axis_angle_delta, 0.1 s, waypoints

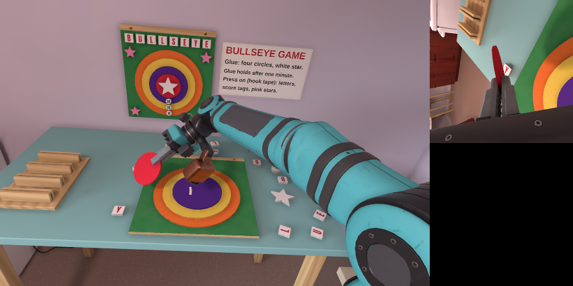R 429 479 146, -35 66 -66, 64 -34 -69, 4. Camera -145 188 600, 84 18 -52, 25 -96 8

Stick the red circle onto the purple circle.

position: 5.2 -12.1 -3.0; rotation: -0.16 0.83 -0.54 21.1; gripper: 0.0
